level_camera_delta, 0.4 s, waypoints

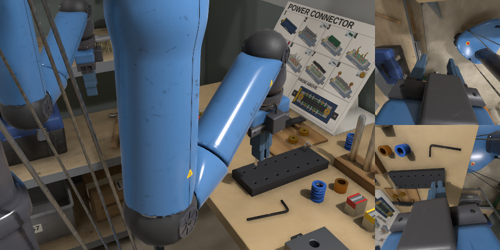R 141 434 638, 6 99 11, -84 11 -53, 4. L -285 439 997, 2 99 11, 21 10 -97, 54. Base. Camera 545, -1 50 87, 100 2 0

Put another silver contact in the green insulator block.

R473478545500412484502 L500500500 B500500500
